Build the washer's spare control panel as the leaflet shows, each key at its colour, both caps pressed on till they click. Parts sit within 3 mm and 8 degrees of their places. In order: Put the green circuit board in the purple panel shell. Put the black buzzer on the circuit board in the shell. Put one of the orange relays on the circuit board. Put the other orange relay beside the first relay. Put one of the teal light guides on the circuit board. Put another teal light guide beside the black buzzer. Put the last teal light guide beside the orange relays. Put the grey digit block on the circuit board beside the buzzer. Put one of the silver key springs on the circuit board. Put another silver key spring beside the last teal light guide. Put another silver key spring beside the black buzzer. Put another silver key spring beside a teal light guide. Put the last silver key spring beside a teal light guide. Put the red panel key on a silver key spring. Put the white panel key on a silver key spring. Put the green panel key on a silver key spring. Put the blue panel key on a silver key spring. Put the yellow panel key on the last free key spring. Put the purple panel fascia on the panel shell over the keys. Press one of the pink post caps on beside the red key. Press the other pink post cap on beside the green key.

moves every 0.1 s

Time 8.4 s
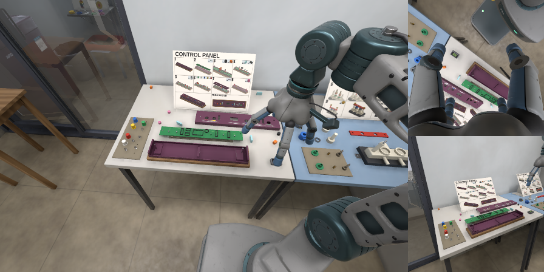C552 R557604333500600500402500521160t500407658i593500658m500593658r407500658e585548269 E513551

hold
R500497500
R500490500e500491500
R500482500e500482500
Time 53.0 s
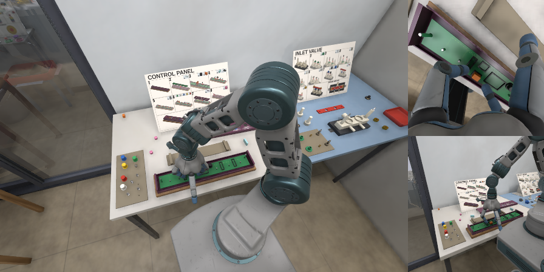C553 R489674332500600500599500516045t500467657i614500646m500531658r386500646e532554314 E477552

R500490500t500466501i509500493m500538500r491500493
R500494500t500472500m500529500
R500497500t500482499i503500497r497500497
Ri502500498m500507499r498500498
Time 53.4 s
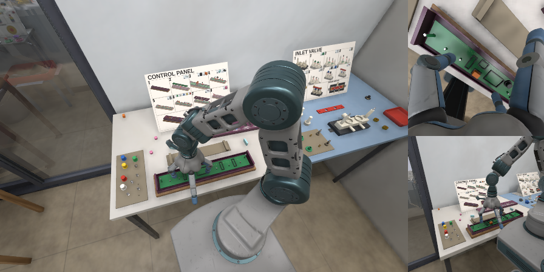C553 R489671332500600500599500516120t500430658i623500639m500569658r377500639e534553313 E477552

hold
hold
B496500507
B486500521
B475499540
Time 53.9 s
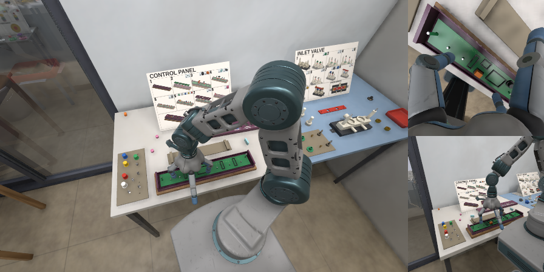C553 R489672332500600499599500516122t500429658i624500638m500570657r376500638e534553312 E477552

R500499498 B466498554
R499500499 B462498561
B462498558
B467498551
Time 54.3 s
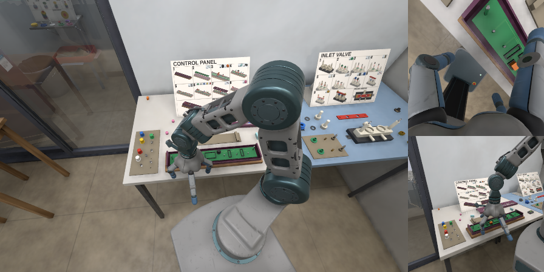C553 R489671332500600500599500516122t500429658i624500638m500570657r376500638e534553313 E477552

B475499538
B486500519
B499500509
R501500502 B511500517
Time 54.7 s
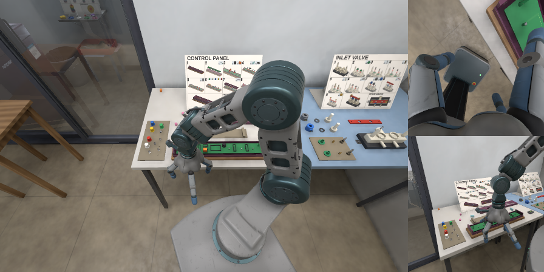C553 R488671332500600500599500516122t500429658i624500638m500570657r376500638e533553314 E477552

B521500536
R499500500 B529501553
B535502563
R499501500500499499500 B537502565
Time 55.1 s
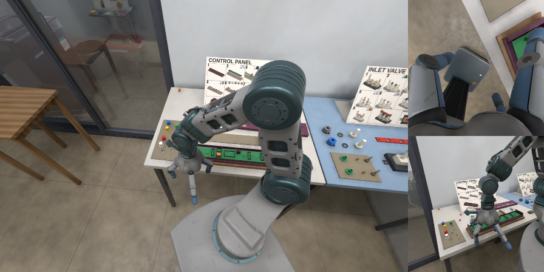C553 R489671332499600500599501516122t500429658i624500638m500570657r376500638e532553315 E477552

B534502560
B529501550
R500499499 B521501535
B511500518
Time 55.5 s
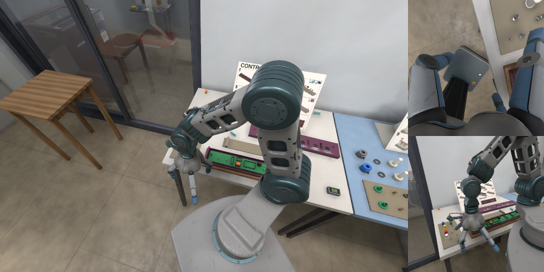C553 R489672332501600500599500517122t500429658i624500638m500570657r376500638e534553313 E477552

R501499500 B504500500
B504500483
R501500501500501501500 B508500469
B512500458
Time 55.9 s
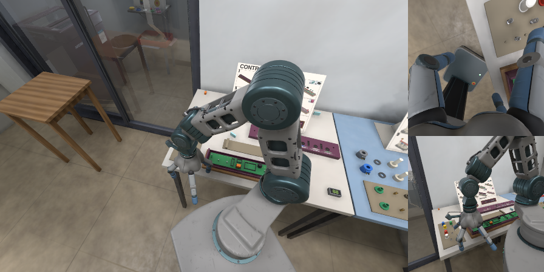C553 R489671332500600500599500517122t500429658i624500638m500570657r376500638e534553313 E477552

B516499447
R501500500 B519499438
B521499432
B522499428
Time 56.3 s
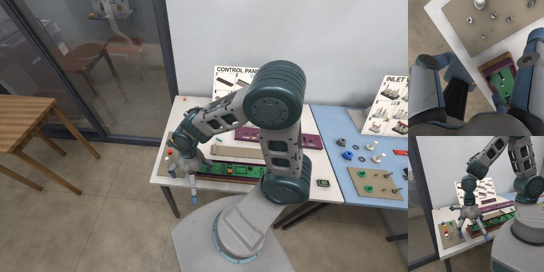C553 R489671332500600500599500516122t500429658i624500638m500570657r376500638e534553313 E477552

B523498425
B523498425
B523499429
B521499435
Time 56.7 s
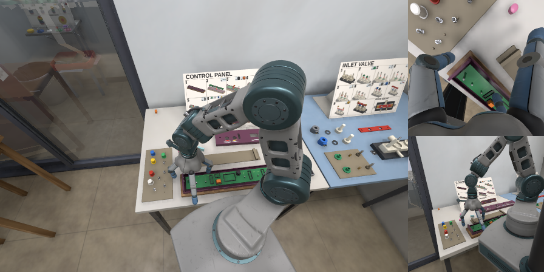C553 R489671332500600500599500516122t500429658i624500638m500570657r376500638e534553313 E477552

B518499441
B515499450
B512499462
B508500475
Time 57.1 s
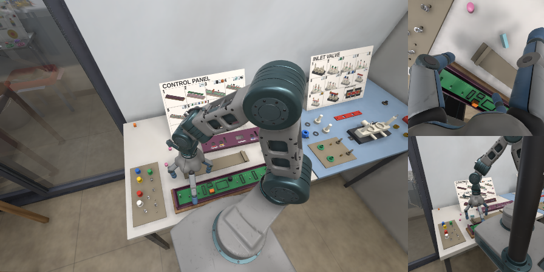C553 R489671332500600500599500516122t500429658i624500638m500570657r376500638e535553313 E477552

B504500488
R499500499
R499500499
hold
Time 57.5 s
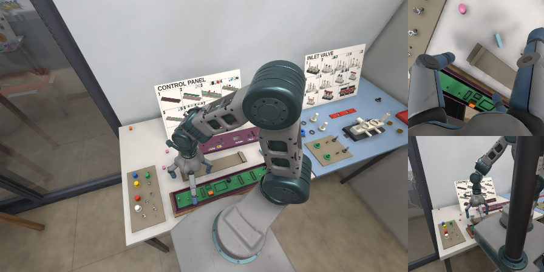C553 R489671332500600500599500516122t500429658i624500638m500570657r376500638e534553313 E477552

hold
R493496505500496500500
R483493511500490500500
R471495519500483500500
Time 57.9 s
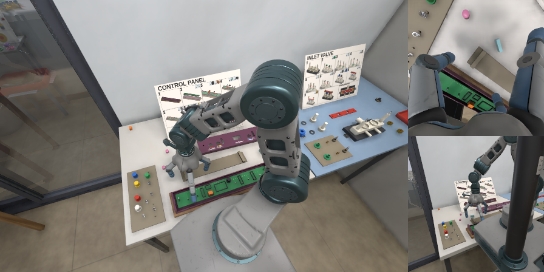C553 R487670334500600500598501520122t500429658i624500638m500570657r376500638e532554314 E477552

R462499525500478500500
R456500529500475500500
R455500530500475500500
R455500530501474500500
